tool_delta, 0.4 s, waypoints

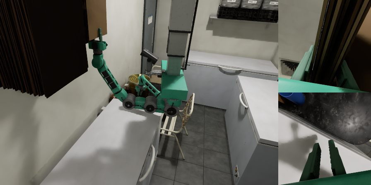R 47 1133 1894, -9 98 19, 91 0 42, 20. L -271 249 1251, -1 -100 0, -95 1 30, 42. Base. Camera 1243, 2 50 87, 100 -4 0

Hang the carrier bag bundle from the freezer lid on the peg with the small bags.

R500500500 L500522470498500500490 B500500500
